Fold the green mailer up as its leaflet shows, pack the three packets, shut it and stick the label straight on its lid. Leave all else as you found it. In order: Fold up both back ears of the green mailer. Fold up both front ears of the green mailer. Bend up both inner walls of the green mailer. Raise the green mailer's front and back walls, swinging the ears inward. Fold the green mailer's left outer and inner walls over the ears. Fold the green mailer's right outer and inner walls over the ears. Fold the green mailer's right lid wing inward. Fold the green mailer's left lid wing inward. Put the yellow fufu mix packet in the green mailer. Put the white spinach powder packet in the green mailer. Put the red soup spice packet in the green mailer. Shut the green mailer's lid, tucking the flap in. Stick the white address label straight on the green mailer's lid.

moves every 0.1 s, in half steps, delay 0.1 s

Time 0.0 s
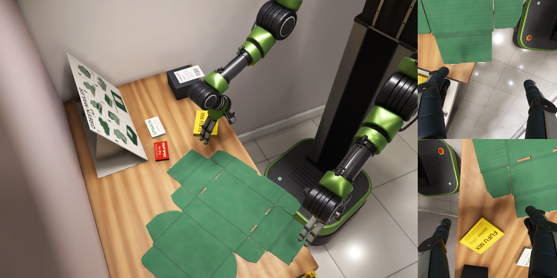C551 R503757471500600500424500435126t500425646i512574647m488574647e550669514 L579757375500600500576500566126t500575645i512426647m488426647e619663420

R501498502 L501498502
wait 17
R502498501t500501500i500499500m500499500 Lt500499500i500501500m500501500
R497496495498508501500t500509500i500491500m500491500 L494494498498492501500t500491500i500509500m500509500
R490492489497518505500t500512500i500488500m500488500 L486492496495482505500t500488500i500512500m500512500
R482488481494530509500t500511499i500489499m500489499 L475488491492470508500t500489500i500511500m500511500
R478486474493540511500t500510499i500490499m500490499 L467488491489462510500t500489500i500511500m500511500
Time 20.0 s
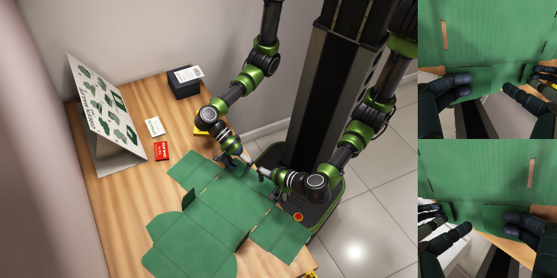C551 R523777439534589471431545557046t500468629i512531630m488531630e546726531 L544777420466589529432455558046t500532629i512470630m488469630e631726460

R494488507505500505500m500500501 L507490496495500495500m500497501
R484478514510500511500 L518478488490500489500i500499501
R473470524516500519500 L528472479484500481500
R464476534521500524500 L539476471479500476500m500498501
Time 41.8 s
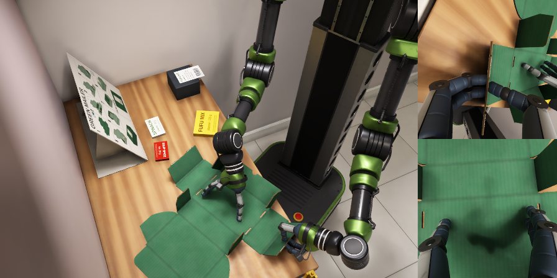C551 R505778404469590469424496565126t500425646i512574647m488574647e540724513 L553772368451584524437447556000t500508628i512493630m488493630e619719425

L435414557460492479500
L427418565458494479500
L421426570460496479500
L424444567464496480500t500491493
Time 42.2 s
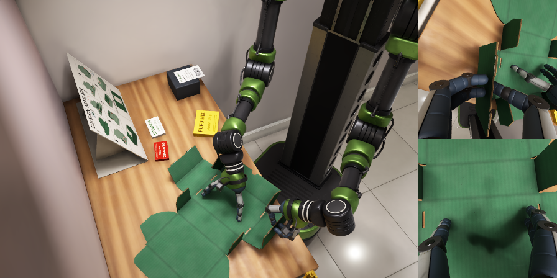C551 R505778404469590469424496565126t500426646i512574647m488574647e540724513 L544759376462592502429469564002t500511631i512492630m488490629e619723437

L438460554469496484500
L478486519485496496500
Rm500488504 L522510481497498510500t500489492i500503499m500507500
Rt500511504 L555534448510498523500
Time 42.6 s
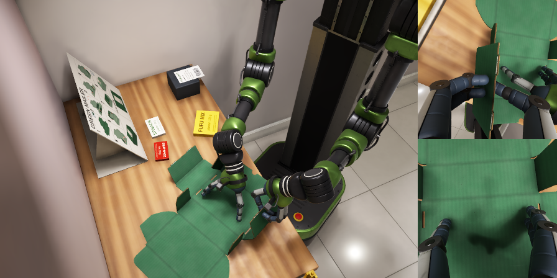C551 R505778404469590469424496565126t500426646i512574647m488574647e540724513 L536753383470595488426485566003t500512631i512494629m488490628e618724443

L571548436517498529500t500491494i500502499m500505500
L558546445514498524500t500497499i500501500m500502500
L535532460t500502501i500499500m500499500
Rt500510503 L503516464505496514500t500504501i500498500m500497500
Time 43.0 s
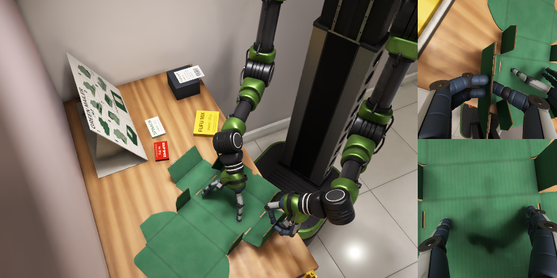C551 R505778404469590469424496565126t500426646i512574647m488574647e540724513 L545758375459591494429472564001t500510630i512493630m488491629e621724442

L475506454502496515500t500505501i500497500m500496500
L451500435503492521500t500506500i500495500m500495500
Rt500510504 L431496418503492528500t500511499i500487500m500487501
L418496412504490530500t500517499i500481501m500480503
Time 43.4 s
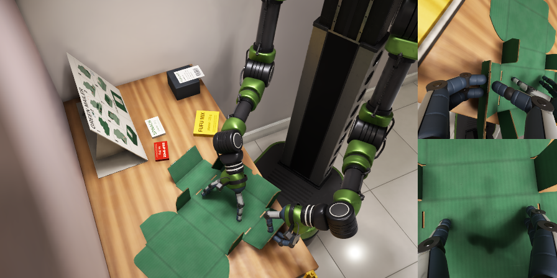C551 R505778404469590469424496565126t500425645i512574647m488573647e540724513 L541760367451587495430464562012t500517631i512489630m488486629e620723437

Rm500489503 L407498413504490532500t500514499i500483501m500485501
L394504431503490530500t500508499i500489500
L385510449501492527500
L376516467502492525500
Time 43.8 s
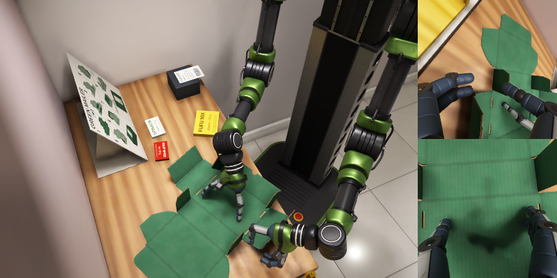C551 R505778404469590469424496565126t500425646i512574647m488573647e540724513 L527760354438578495434451557044t500532630i512471631m488470631e613718425

L373520481502492523500i500499500
L375524504501494519500
Rt500510504m500490504 L383528527500494515500
L405530547
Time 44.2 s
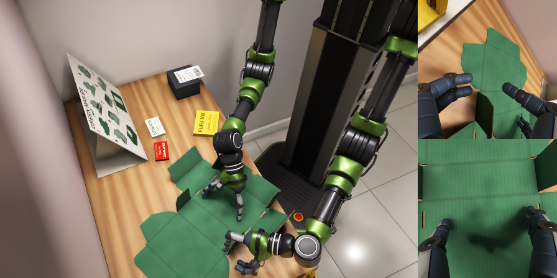C551 R505778404469590469424496565126t500425646i512574647m488573647e540724513 L510762351430571493438444555045t500532630i512470630m488469630e604711416

L429526556
Rt500509503 L457518545
hold
L493504513
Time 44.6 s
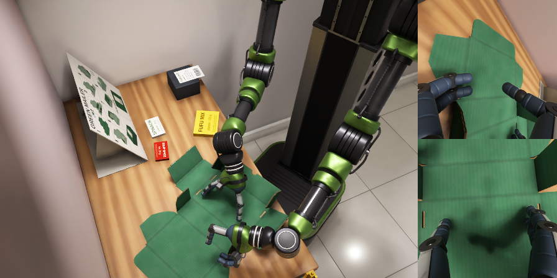C551 R505778404469590469424496565126t500425646i512574647m488573647e540724513 L497766358427568492439442554045t500532630i512470630m488469630e598709417

hold
Rm500491503
hold
L499502502
L504512507
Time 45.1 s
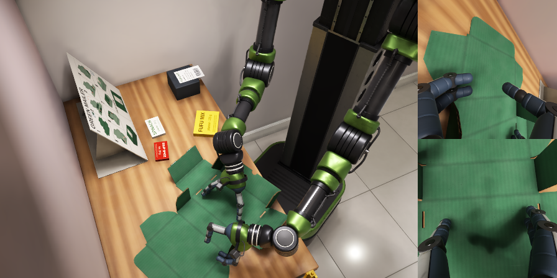C551 R505778404469590469424496565126t500425646i512574647m488573647e540724513 L496767360427568492439441554045t500532630i512470630m488469630e598709418

Rt500508503 L507518514
L512510518
L513492520
L515472521497500497500
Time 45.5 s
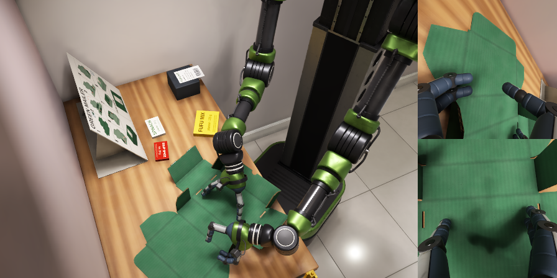C551 R505778404469590469424496565126t500425646i512574647m488573647e540724513 L497769361427568492439441554045t500532630i512470630m488469630e598710419

Rm500492502 L517462523495500495500
L520458528492500492500
L526460534490500489500
L532462542487500486500
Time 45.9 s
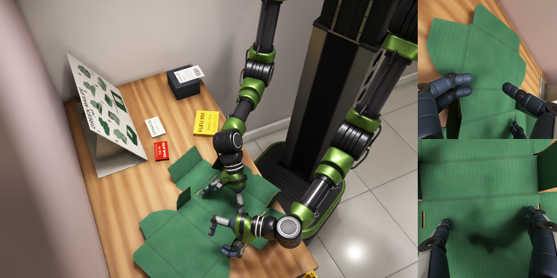C551 R505778404469590469424496565126t500425646i512574647m488573646e540724513 L500764365429570490438445556046t500532630i512470630m488469631e602715425

Rt500508503 L539468548488500484500
L547476558488500484500
Rt500508503 L553484566488498484500
L554496568489498487500
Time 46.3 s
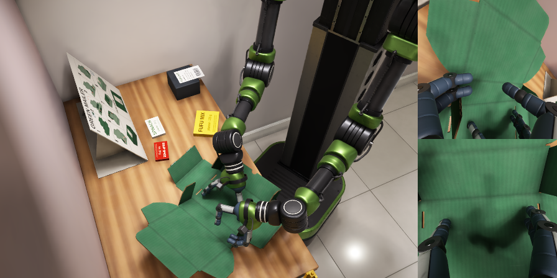C551 R505778404470590469424496564126t500425645i512574647m488573646e540724513 L505758371434574485434454560045t500532630i512470630m488470631e608720433

Rm500493503 L555508566489498489500m500499500
L554522562491498494500m500498501
L549534556493498494500m500497501
L534536542m500496502
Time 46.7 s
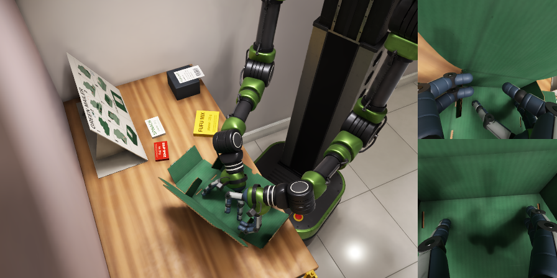C551 R505778404469590469424496565126t500425645i512574647m488573647e540724513 L514758381439576480432461562044t500532630i512470630m488472629e616724444

L520534526m500494503
L508528510m500493503
Rm500494502 Lm500492504
Lm500491504
